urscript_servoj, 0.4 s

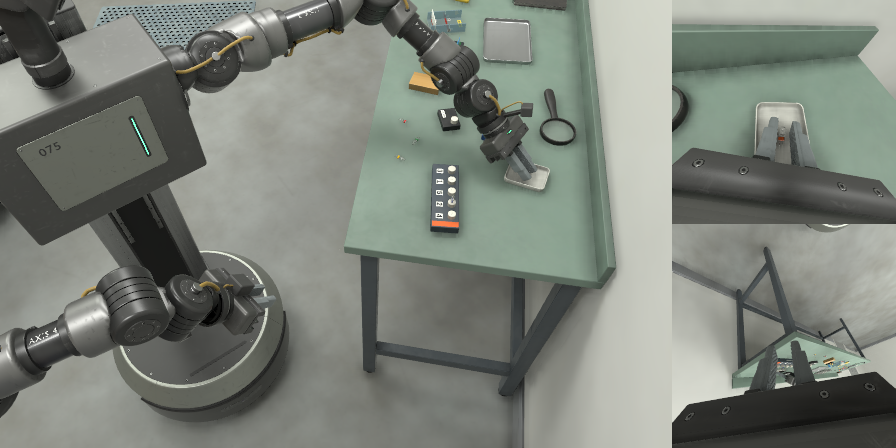R joints 88 8 -81 95 -60 11 82, 459 122 950, -17 62 -76, -98 -18 8, 20. L joints 44 94 -77 81 -8 -1 -80, 471 789 841, 73 24 -64, 30 -95 -1, 18. Torso joints 659. Camera 938 11 1811, -50 29 -81, 55 83 -5
servoj([1.5376, 0.1406, -1.4215, 1.6562, -1.0459, 0.1917, 1.4247]) # right
rq_move(208) # right
servoj([0.7639, 1.6356, -1.3486, 1.4055, -0.1359, -0.0108, -1.3911]) # left
rq_move(214) # left
set_torso([0.659])

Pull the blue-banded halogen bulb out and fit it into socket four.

servoj([1.5374, 0.1417, -1.4209, 1.6586, -1.0459, 0.1909, 1.4256]) # right
servoj([0.7803, 1.6876, -1.3143, 1.4638, -0.1700, 0.0049, -1.3969]) # left
